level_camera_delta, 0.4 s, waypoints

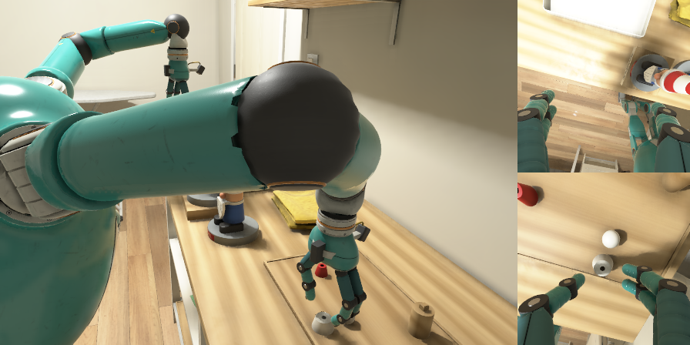R 128 435 525, -1 100 1, 63 1 -77, 50, tips 0 -34 146, 12 33 147, -12 33 146. L -232 236 1146, 0 100 0, 52 0 -86, 126, tips 0 75 145, 12 -74 147, -12 -74 147. Base. Camera 499, 1 35 93, 100 -3 0

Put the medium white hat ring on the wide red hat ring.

R500533504500499500487t500509499i500493499m500493499 L500500499500500500500 B500500500
